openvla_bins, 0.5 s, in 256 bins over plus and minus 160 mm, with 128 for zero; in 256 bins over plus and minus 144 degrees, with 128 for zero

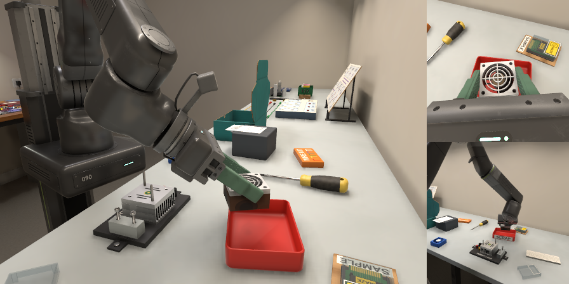R 52 64 431, 79 55 28, 13 29 -95, 59. Camera 1089, -1 -96 -29

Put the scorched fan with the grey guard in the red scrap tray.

132 139 130 128 126 127 114
